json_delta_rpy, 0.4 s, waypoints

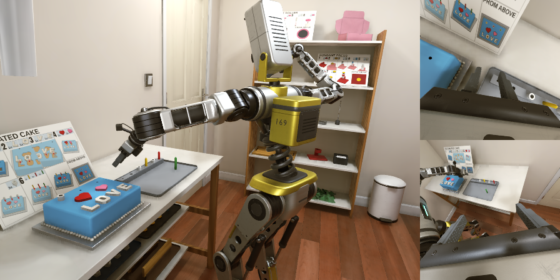R 303 -279 486, 40 67 -62, 83 -55 -5, 110. L 459 459 120, 47 41 -78, 65 -76 0, 39. Base. Camera -621 931 527, 71 -65 -26, -67 -74 4

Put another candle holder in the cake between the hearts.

{"right": {"position": {"x": 0.1, "y": 0.0, "z": 0.0}}, "left": {"position": {"x": 79.0, "y": -135.7, "z": -43.8}, "rotation": {"roll": -4.5, "pitch": 5.2, "yaw": -14.1}}, "base": {"forward": 0.1, "left": 0.0, "turn_left": 0.0}}
